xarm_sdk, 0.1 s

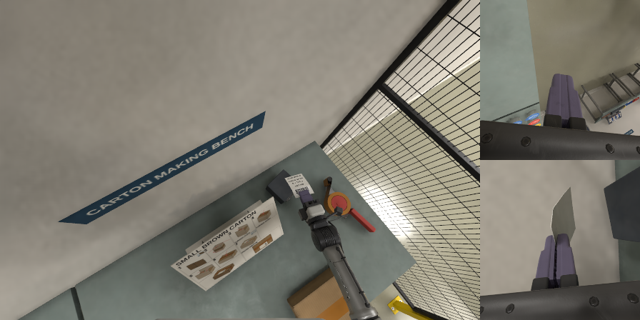R 374 -252 1084, 93 23 -28, -26 -12 -96, 0. L -247 -111 1152, -51 -4 -86, -79 -37 49, 0. Base. Head 0 69. Camera 216 0 1862, 36 0 -93, 0 -100 0
right.set_servo_cartesian([374.2, -251.8, 1084.4, -106.5, -2.9, -75.3])
right.set_gripper_position(4)
left.set_servo_cartesian([-246.6, -111.4, 1152.4, 150.1, 8.9, -70.1])
left.set_gripper_position(0)
base.move(0.0, 0.0, 0.0)
head.move(0.0, 68.7)

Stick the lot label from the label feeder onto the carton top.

right.set_gripper_position(0)
left.set_servo_cartesian([-246.6, -111.5, 1152.5, 150.1, 8.9, -70.1])
left.set_gripper_position(2)
base.move(-0.2, -0.1, -0.8)
